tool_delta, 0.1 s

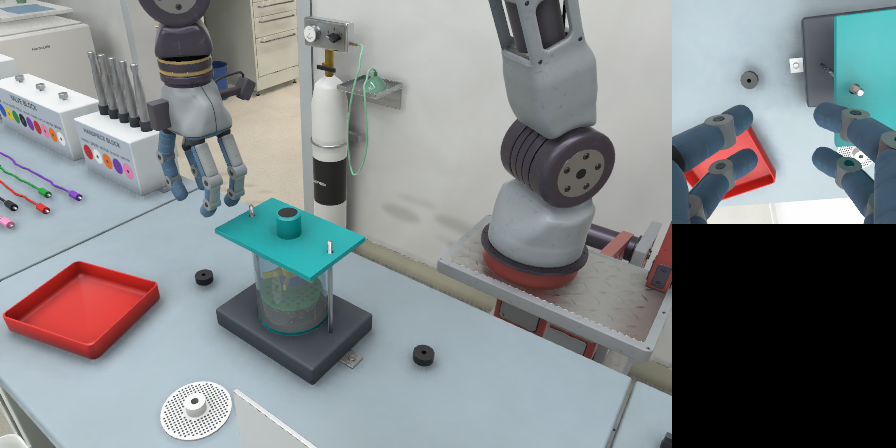R -172 324 591, -1 100 1, 73 1 -68, 42, tips 18 -29 147, 18 29 147, -18 29 147, -18 -29 147. Base. Camera 511, 0 53 85, 100 0 0

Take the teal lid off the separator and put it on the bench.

R508551476499501496501t500500500i500501500m500500500r500500500 B500500500
